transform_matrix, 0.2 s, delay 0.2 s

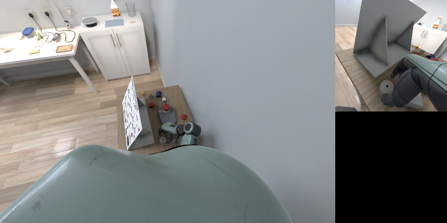R 309 228 805, -37 10 -93, 26 97 0, 34, tips 20 19 149, 20 93 150, 8 52 90, -13 49 79. Base. Head 35 58. Camera 86 40 1609, 44 30 -85, 57 -82 0
matrix: -0.893 0.261 -0.365 0.309 0.242 0.965 0.100 0.228 0.379 0.001 -0.925 0.805; gripper: 0.034; thumb: 0.020 0.019 0.149; index: 0.020 0.093 0.150; middle: 0.008 0.052 0.090; ring: -0.013 0.049 0.079
base: 0.000 0.000 0.000
head: 0.610 1.011

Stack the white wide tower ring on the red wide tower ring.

matrix: -0.894 0.263 -0.364 0.303 0.243 0.965 0.101 0.230 0.377 0.002 -0.926 0.788; gripper: 0.036; thumb: 0.020 0.017 0.149; index: 0.019 0.094 0.150; middle: 0.008 0.052 0.089; ring: -0.013 0.049 0.080
head: 0.609 1.011
